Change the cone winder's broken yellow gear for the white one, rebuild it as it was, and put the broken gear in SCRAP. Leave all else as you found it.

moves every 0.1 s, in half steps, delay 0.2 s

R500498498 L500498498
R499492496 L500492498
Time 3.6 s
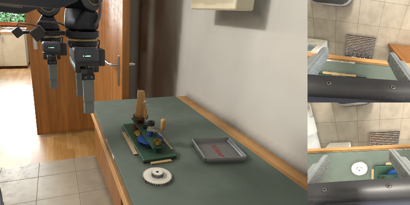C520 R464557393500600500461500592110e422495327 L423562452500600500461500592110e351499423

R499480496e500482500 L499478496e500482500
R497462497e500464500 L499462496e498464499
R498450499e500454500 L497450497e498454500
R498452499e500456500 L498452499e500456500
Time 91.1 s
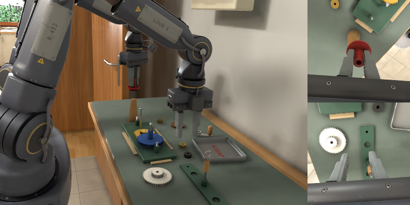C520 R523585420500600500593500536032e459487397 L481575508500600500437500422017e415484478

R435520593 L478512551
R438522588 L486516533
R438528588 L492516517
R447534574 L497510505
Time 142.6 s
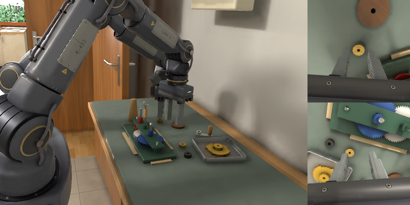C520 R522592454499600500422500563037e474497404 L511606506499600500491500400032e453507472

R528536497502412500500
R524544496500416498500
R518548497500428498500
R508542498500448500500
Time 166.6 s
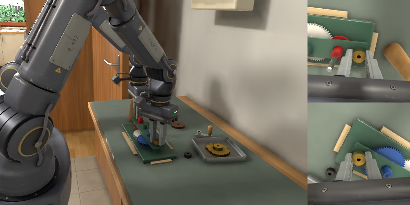C520 R507602438500600500432500573022e468490395 L488602489500600500484500599022e429492488

R498500499500624500500 L496500501500624500500
R498500499500622500500 L496500501500622500500
R498500499500624500500 L496500501500624500500
R498500499500620500500 L496500501500622500500
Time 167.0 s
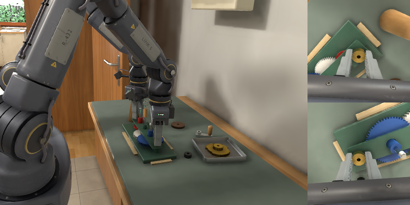C520 R507602438500600500516500599022e462490403 L488602489500600500568500573022e428494495

R498500500500622500500 L498500500502624500500
R498500500500622500500 L499500502502622500500
R498500500500624500500 L499500502502622500500
R498500500500624500500 L499500502500624500500e498514523
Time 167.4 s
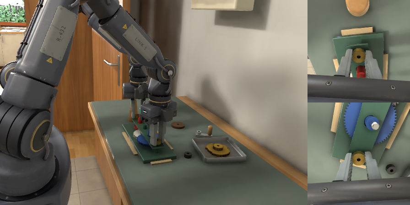C520 R507602438500600500586500551022e455491411 L488602489500600500600500494022e427497502

R498500500500622500500 L499500502500622500500
R498500500500624500500 L499500502500624500500
R498500500500624500500 L499500502502624500500
R498500500500624500500 L498500500500624500500
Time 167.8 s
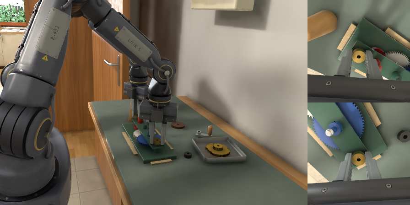C520 R507603438500600500593500464022e448495421 L488602489500600500558500418022e426500508

R498500500500616500500e468536552 L498500500500618500500
R498500500500574500500 L498500500500574500500
L498500500500530500500
hold
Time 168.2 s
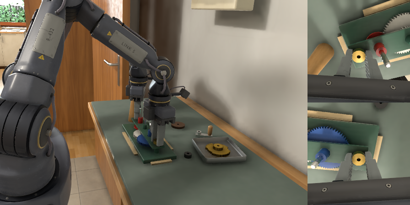C520 R507603438500600500543500410022e442501430 L488602489500600500485500401022e426503513

hold
R498500500500498500510 L498500500500498500510
R498500500500498500509 L498500500500498500509
hold
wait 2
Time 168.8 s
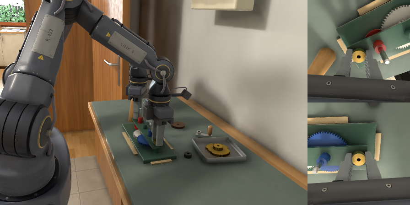C520 R507603438500600500540500409028e441502430 L488602489500600500482500402022e426503513

hold
R497498497500492500500 L499498496500490500500
R497498497500450500500 L499498496500450500500
R500498498500404500500 L500498498500406500500
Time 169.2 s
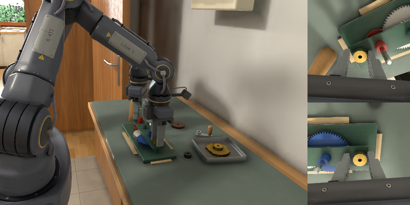C520 R507603438500600500542500409031e441501430 L488603489500600500484500401031e426503513

R501498496500382500500 L500498498500382500500
R500500498500376500500 L499500496500376500500
R498500499500378500500 L499498496502378500500
R498498499500378500500 L498498499502378500500
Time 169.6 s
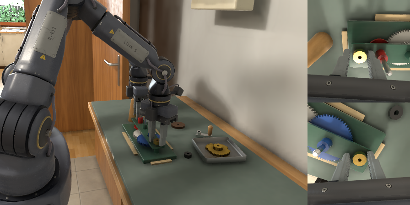C520 R507603438500600500590500456031e448496421 L488603489500600499550500413031e426500508

R500498498500378500500 L498498499500376500500
R500498498500378502500 L500500498500378500500
R500498498500378502500 L500498498500378500500
R500498498500376500500 L500498498500374500500
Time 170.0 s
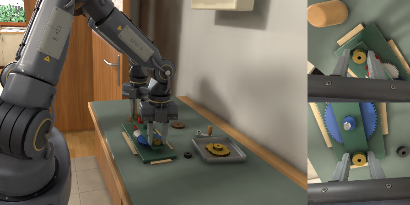C520 R507603438500600500591500542031e455492411 L488603489500600500599500484031e427497501

R498498499500378500500 L498498499500378500500
R498500499500378500500 L498498499500376500500
R500500498500380500500 L498498499500378500500
R498498499500376500500e529500470 L498500499500376500500
